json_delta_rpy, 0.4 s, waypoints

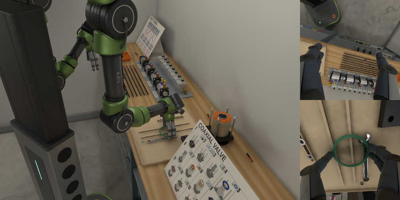R 442 -216 885, 0 0 -100, -60 -80 0, 87, tips 0 -51 145, 12 53 146, -12 54 147. L 414 320 1136, 0 0 -100, 42 91 0, 126, tips 0 75 145, 12 -74 147, -12 -74 147. Base. Camera -461 -785 1780, 66 51 -55, 61 -79 1

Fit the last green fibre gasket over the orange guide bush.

{"right": {"position": {"x": 6.3, "y": -9.4, "z": 107.5}, "rotation": {"roll": 0.2, "pitch": -0.8, "yaw": -0.5}, "grip": 0.57, "thumb": {"thumb_x": 0.0, "thumb_y": 7.9, "thumb_z": 0.0}, "index": {"index_x": 0.0, "index_y": -8.5, "index_z": 0.0}, "middle": {"middle_x": 0.0, "middle_y": -2.9, "middle_z": 0.0}}, "left": {"position": {"x": -0.2, "y": -0.1, "z": 0.2}}}
